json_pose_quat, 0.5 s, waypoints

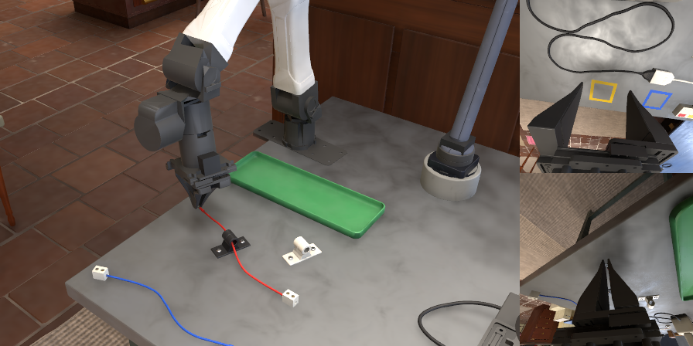R 353 -296 878, 7 19 -98, -95 32 -1, 6. L 398 293 984, -1 1 -100, -6 100 1, 75. Camera 886 317 1495, -62 -54 -57, -66 75 0
{"right": {"position": [0.353, -0.296, 0.878], "rotation": [0.087, -0.582, 0.806, 0.057], "gripper": 0.006}, "left": {"position": [0.398, 0.293, 0.984], "rotation": [0.004, 0.028, -1.000, -0.003], "gripper": 0.075}}

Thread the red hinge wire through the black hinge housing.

{"right": {"gripper": 0.040}}
